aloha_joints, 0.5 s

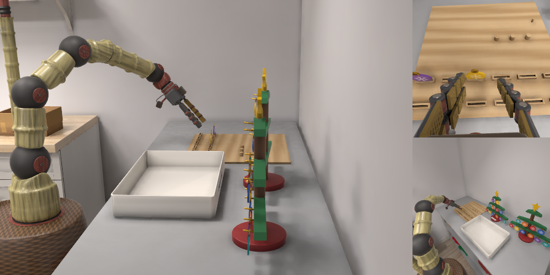R joints -43 7 40 65 -44 53 82, 661 371 953, 62 -19 -76, -28 -96 1, 56. Torso joints 14. Base. Camera 351 -1554 1410, 17 95 -26, 98 -18 -3
[-0.744, 0.125, 0.699, 1.138, -0.767, 0.930, 1.428, 0.43, 0.014, 0.000, 0.000, 0.000]

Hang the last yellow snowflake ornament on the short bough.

[-0.759, 0.156, 0.692, 1.111, -0.768, 0.935, 1.439, 0.43, 0.014, 0.000, 0.000, 0.000]
